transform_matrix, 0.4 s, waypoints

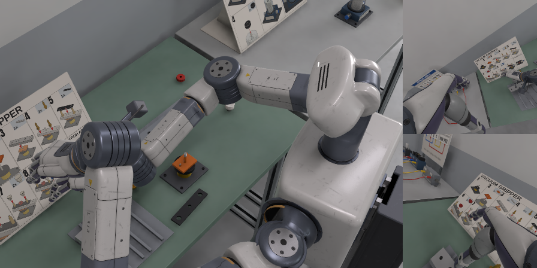R 604 178 126, 23 27 -94, 92 26 30, 96, tips 15 -12 123, 24 106 124, 7 106 125, -10 40 66, -21 39 60. L 432 341 548, 0 0 -100, -100 0 0, 96, tips 15 12 123, 21 -106 124, 4 -106 125, -13 -107 122, -28 -104 102. Base. Camera -26 794 1435, 27 -58 -76, -87 -49 6
right matrix: -0.321 0.920 0.225 0.604 0.928 0.258 0.269 0.178 0.189 0.295 -0.936 0.126; gripper: 0.096; thumb: 0.015 -0.012 0.123; index: 0.024 0.106 0.124; middle: 0.007 0.106 0.125; ring: -0.010 0.040 0.066; little: -0.021 0.039 0.060
left matrix: 0.000 -1.000 0.000 0.432 -1.000 0.000 0.000 0.341 0.000 0.000 -1.000 0.548; gripper: 0.096; thumb: 0.015 0.012 0.123; index: 0.021 -0.106 0.124; middle: 0.004 -0.106 0.125; ring: -0.013 -0.107 0.122; little: -0.028 -0.104 0.102
base: 0.000 0.000 0.000

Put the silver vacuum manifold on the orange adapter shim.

right matrix: 0.098 0.995 0.024 0.563 0.995 -0.098 0.022 0.129 0.024 0.022 -0.999 0.104; index: 0.023 0.105 0.124; ring: -0.010 0.040 0.065
